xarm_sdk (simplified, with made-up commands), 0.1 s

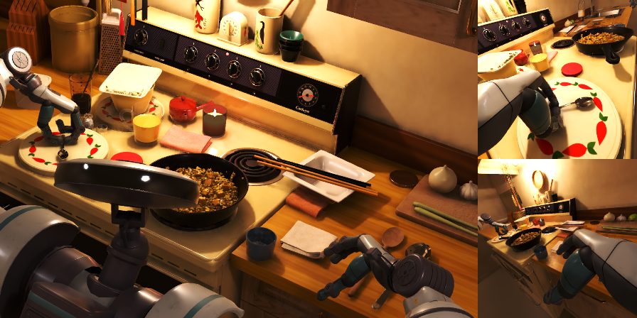R 502 -262 122, -16 69 -70, 94 33 11, 98, tips 21 -1 153, 30 117 155, 6 117 155. L 652 629 19, -22 -25 -94, -77 64 0, 0, tips 25 -48 133, 28 -69 135, 9 -54 88. Camera -703 -734 1173, 73 43 -53, 54 -84 7
right.set_servo_cartesian([502.1, -261.8, 121.6, 171.3, -44.7, 115.6])
right.set_gripper_position(698)
right.move_thumb(21.2, -1.4, 153.4)
right.move_index(30.1, 116.8, 155.0)
right.move_middle(5.7, 116.8, 154.9)
left.set_servo_cartesian([652.0, 628.6, 19.1, 179.7, -19.4, -129.9])
left.set_gripper_position(0)
left.move_thumb(24.7, -47.6, 132.7)
left.move_index(27.6, -68.5, 134.7)
left.move_middle(9.0, -54.3, 88.2)

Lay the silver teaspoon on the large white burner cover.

right.set_servo_cartesian([502.6, -261.3, 121.6, 171.4, -44.7, 115.6])
right.set_gripper_position(700)
right.move_thumb(21.1, -1.3, 153.4)
right.move_index(30.1, 117.0, 155.0)
right.move_middle(5.7, 117.0, 154.9)
left.set_servo_cartesian([651.9, 628.5, 15.5, 179.6, -19.5, -129.9])
left.set_gripper_position(3)
left.move_thumb(24.7, -46.6, 132.7)
left.move_index(27.6, -69.9, 135.2)
left.move_middle(9.0, -54.3, 88.3)
